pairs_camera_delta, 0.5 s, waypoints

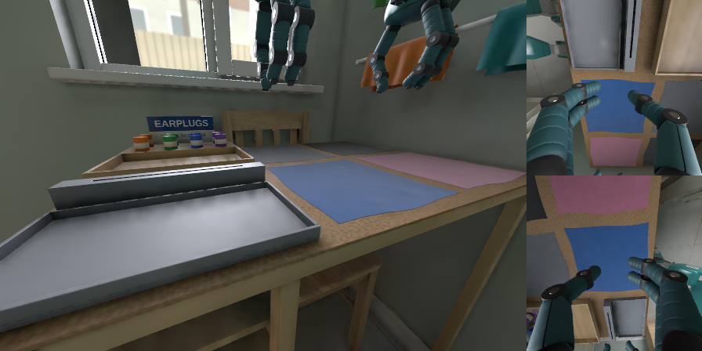R 236 -165 306, 0 95 33, 33 31 -89, 37, tips 0 -28 146, 12 26 146, -12 26 146. L 14 -137 237, 0 95 32, -32 -30 90, 38, tips 0 28 146, 12 -27 146, -12 -27 147. Base. Head -19 19. Camera 123, 0 -95 -32

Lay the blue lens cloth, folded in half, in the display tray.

R: position x=+10 y=+103 z=+63 rotation rx=+0.1 ry=+0.0 rz=+0.1 grip=-1 thumb thumb_x=+0 thumb_y=+0 thumb_z=-1 index index_x=+0 index_y=+0 index_z=+0 middle middle_x=+0 middle_y=+0 middle_z=+0 | L: position x=+64 y=+97 z=+76 rotation rx=-0.2 ry=-0.1 rz=+0.0 grip=-1 thumb thumb_x=+0 thumb_y=+0 thumb_z=+0 index index_x=+0 index_y=+0 index_z=+0 middle middle_x=+0 middle_y=+0 middle_z=+0 | head pan=+0.1 tilt=+0.0
